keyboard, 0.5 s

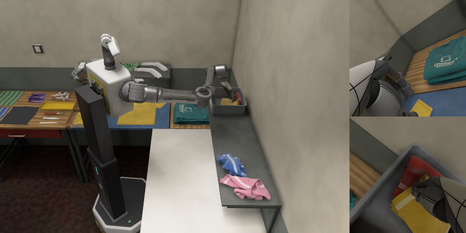R 344 1090 1684, -39 92 0, 92 39 0, 32, tips 30 104 102, 27 138 121, 5 165 110, -16 141 119. L -265 1228 1982, 22 97 13, -84 25 -49, 28, tips 15 -29 134, 25 -73 136, 6 -73 135, -11 -73 131. Base. Camera 1485, 0 61 80, 100 0 0

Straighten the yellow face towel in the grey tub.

R> d1 f10 j1 x1
